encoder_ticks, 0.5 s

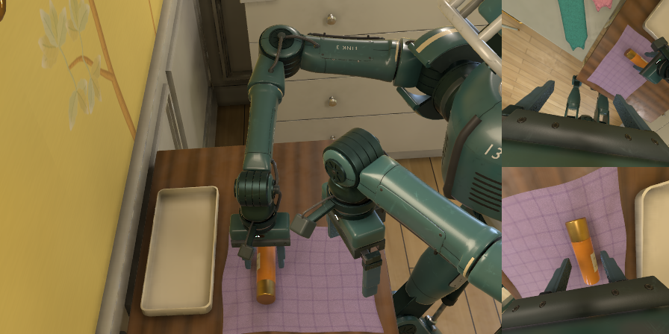R joints 100 29 -113 95 -82 71 -6, 476 -118 52, 0 0 -100, 93 -36 0, 55. L joints 125 34 -97 101 -59 97 -112, 400 116 300, 0 0 -100, 0 -100 0, 110. Torso joints 354. Base. Camera 673 676 1103, -17 -70 -69, -94 33 -10
3191,2376,762,3126,1115,2861,1981,55,3468,2431,949,3199,1375,3152,772,110,354,0,0,2048

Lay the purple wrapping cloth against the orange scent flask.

3172,2355,778,2976,1146,2887,1853,32,3468,2431,949,3200,1375,3152,772,110,354,0,0,2048
